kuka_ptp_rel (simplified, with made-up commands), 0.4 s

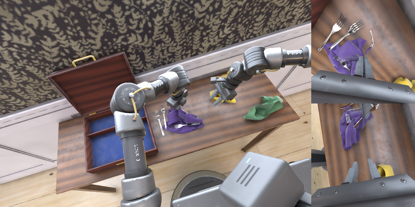R joints 106 38 -110 111 -52 15 77, 505 -151 101, 0 42 -91, 100 -1 0, 30. L joints 106 -1 -117 82 -65 20 26, 550 29 62, 0 -1 -100, 54 -84 1, 2. Torso joints 608. Base. Camera 128 145 883, 51 -1 -86, -26 -95 -15

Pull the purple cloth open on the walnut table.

L: PTP_REL {A1 -2.47, A2 -3.44, A3 -2.34, A4 -8.19, A5 0.93, A6 1.74, A7 -3.83}
L: GRIP(0.0)
